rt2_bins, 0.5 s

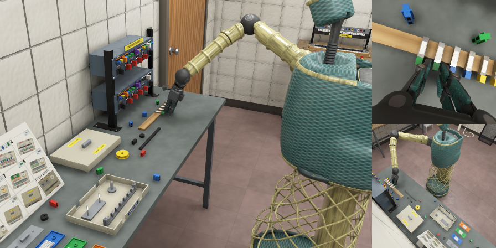R 849 -194 906, 34 0 -94, 0 -100 0, 25. Base. Camera 83 1638 1851, 30 -83 -46, -93 -35 4

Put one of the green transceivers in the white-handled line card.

0 128 128 129 128 128 128 255 128 128 128
